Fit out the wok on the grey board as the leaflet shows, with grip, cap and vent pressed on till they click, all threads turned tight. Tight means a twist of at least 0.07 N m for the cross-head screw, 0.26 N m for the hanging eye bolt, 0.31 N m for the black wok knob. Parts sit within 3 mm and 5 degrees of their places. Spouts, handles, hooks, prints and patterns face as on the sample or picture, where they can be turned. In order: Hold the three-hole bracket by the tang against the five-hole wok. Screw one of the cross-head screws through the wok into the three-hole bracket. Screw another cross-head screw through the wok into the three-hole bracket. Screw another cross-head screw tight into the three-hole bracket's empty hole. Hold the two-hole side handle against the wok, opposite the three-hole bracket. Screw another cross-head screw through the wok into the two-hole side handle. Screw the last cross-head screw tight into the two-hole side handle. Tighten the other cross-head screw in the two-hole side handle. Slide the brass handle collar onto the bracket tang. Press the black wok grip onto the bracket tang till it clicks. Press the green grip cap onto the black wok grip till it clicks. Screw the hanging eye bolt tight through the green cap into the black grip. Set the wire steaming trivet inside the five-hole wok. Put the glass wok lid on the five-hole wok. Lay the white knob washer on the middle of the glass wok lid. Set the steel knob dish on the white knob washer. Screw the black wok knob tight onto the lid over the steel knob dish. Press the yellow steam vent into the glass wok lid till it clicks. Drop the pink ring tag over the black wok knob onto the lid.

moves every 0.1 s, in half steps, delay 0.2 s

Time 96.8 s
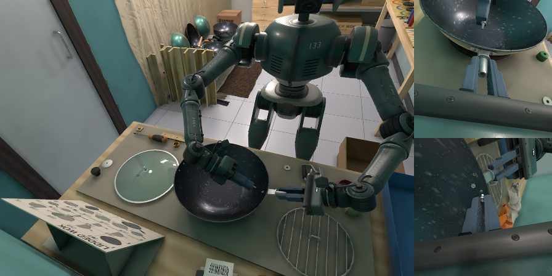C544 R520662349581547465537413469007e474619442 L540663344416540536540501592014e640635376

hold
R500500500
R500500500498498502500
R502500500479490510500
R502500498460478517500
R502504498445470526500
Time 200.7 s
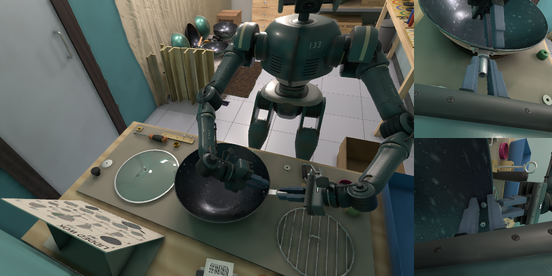C544 R533668354586551491552416516015e489629433 L540663343416542536540501592014e640635376

hold
hold
R500500500502500498496
hold
R502498500500500500497
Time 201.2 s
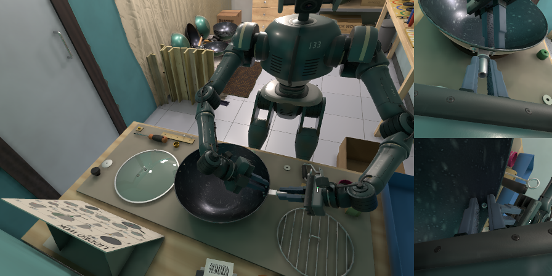C544 R532669354583555490554425539015e488629434 L540663343417542536540501592014e640635376

R502500500
R500500500500500500497
hold
hold
hold
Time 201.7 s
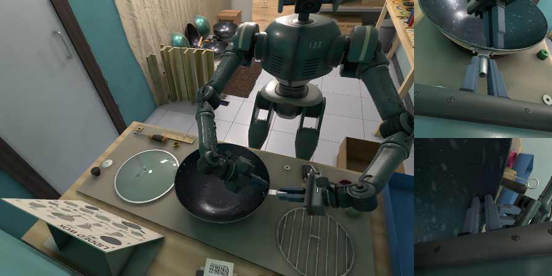C544 R533669354583555490554425539007e488629434 L540663343417542536540501592014e640635376

R502500500504504498500
R502500500523514493500
R502498500544524485500
R504498500565534479500
R504496500577542477500
R504496498583546476500
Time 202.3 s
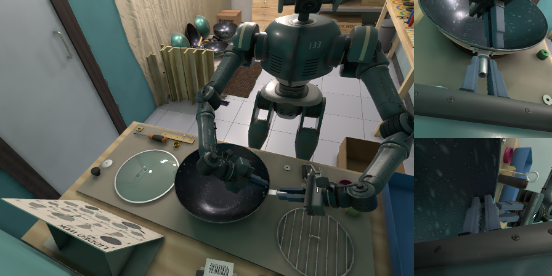C544 R533668354585551491552417520007e489629433 L540663343417542536540501592014e640635376

R502496498583546476500
R502496496583546476500
R502496496583546476500
R502496496585546476500
R501496494585544476500e478500520
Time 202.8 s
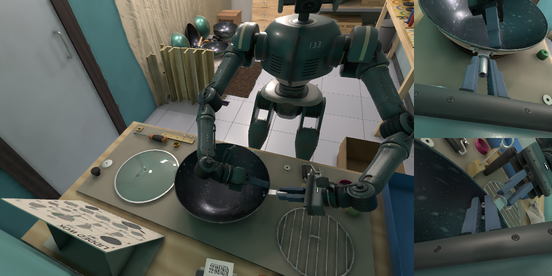C544 R533667354592538487524423441007e489631434 L540663343417542536540501592014e640635376

R501496494586544474500
R501498494584544474500
R499500494577540477500
R499500494563534481500
R498500496538520488500
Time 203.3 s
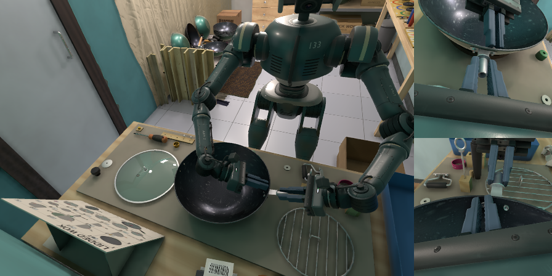C544 R534667352592531474478485404007e483633440 L541663343417541537540500592014e639635376

R500500498517508496500
hold
hold
R500498498500500500507
hold
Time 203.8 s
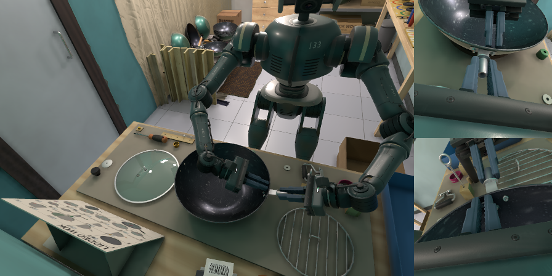C544 R533667352590531469463516409007e480632442 L541663343417542536541501591014e640634376

hold
hold
R502500500496496502500
R504500500477486507500
R504500502454474515500
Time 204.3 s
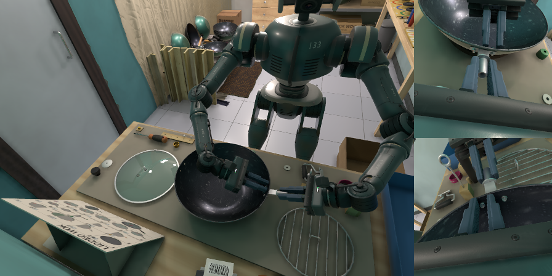C544 R533666352590531469463516409014e480632442 L541663343417542536541502591014e640634376

R504502504433464520500
R501506506421458525500
R501506506416454526500
R502506504416454526500
R500504504416454526500
